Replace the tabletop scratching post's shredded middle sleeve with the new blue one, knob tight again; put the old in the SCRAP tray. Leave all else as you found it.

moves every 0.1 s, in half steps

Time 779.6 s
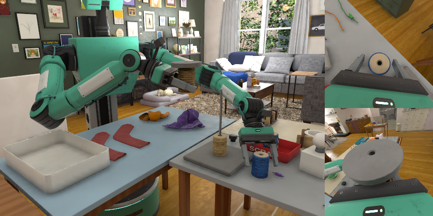C515 R527540437589538474472500404052e397563468 L582607437499574433400499501084e560549564

L499496501
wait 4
L497496503
hold
hold
hold
L497496503499500499460
L497496503499500499460
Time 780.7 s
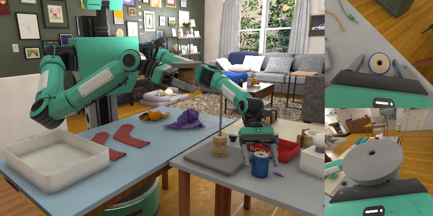C515 R527540437589538474472500404052e397563467 L582606437499574433400500501078e561549565

L497498503500500500460
L496496502500500500460
L496498502501500499490
L497496500500500500490
L497492500500500500490
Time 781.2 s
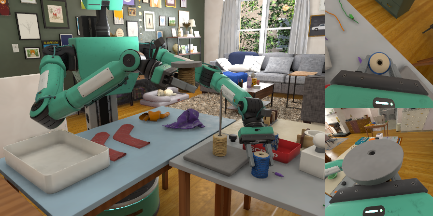C515 R527540437589538474472500404052e397563468 L582606438500574433400500501052e561549565

L497482503
L497462503500500500500
L498440509
L497422519500498500500
L498414533500496500500
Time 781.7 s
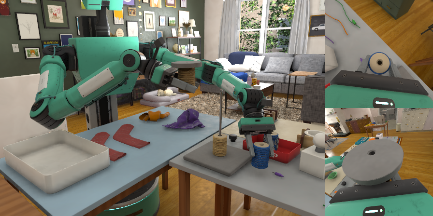C515 R527540437589538474472500404052e397563467 L582596439500574433400500500052e564544568

L497412548500496500500
L498412562500494500500e537454560
L500410569500492500500e535454566
L500410572500492500500e531456565
L497412572500494500500
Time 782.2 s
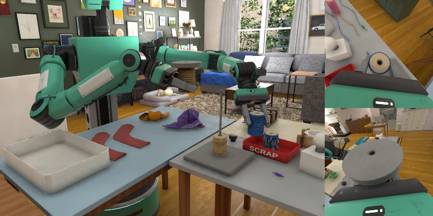C515 R527540438589538474472500404052e397563468 L582573455505574433400501494052e575532586

L497410572500494500500
L494412570500492500500
L490416569500492500500
L473424564500492500500
L452438557501492501500
